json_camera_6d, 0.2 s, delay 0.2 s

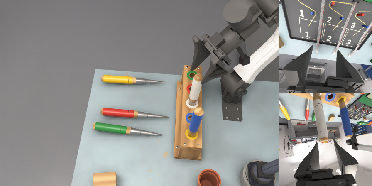R 165 -51 863, -71 64 31, 47 75 -47, 48. L -63 432 756, -4 53 85, -10 84 -53, 75. Camera 1795, -2 -51 -86
{"right": {"position": [0.165, -0.051, 0.863], "rotation": [0.531, 0.187, 0.827, 0.467, 0.749, -0.470], "gripper": 0.048}, "left": {"position": [-0.063, 0.432, 0.756], "rotation": [0.994, 0.107, -0.017, -0.099, 0.842, -0.531], "gripper": 0.075}}

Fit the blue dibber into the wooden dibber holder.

{"right": {"position": [0.180, -0.066, 0.850], "rotation": [0.549, 0.177, 0.817, 0.463, 0.749, -0.474], "gripper": 0.048}, "left": {"position": [-0.063, 0.432, 0.756], "rotation": [0.994, 0.107, -0.017, -0.100, 0.842, -0.531], "gripper": 0.075}}
